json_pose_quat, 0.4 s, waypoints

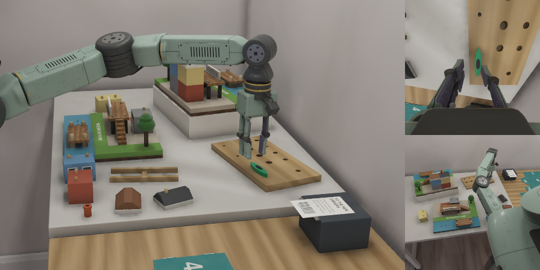R 875 -65 82, -1 0 -100, 98 21 -1, 36. Base. Camera 438 -1396 645, 21 91 -36, 98 -22 2
{"arm": {"position": [0.875, -0.065, 0.082], "rotation": [0.004, -0.627, -0.779, 0.005], "gripper": 0.036}, "base": [0.000, 0.000, 0.000]}

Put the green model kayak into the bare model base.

{"arm": {"position": [0.890, -0.068, 0.058], "rotation": [-0.001, -0.623, -0.782, -0.002]}}
